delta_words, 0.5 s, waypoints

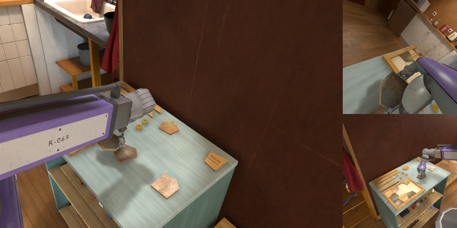R -157 638 696, -3 100 0, -90 -3 43, 69, tips 15 2 122, 23 87 123, 6 86 123, -8 30 71, -18 31 64. Base. Camera 719, 6 58 81, 100 -10 0

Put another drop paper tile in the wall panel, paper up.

R left 40 away 110 tipaway 2 cw 46 tipleft 1 close 15t498504500i501497500m500496499r500500498l501500500
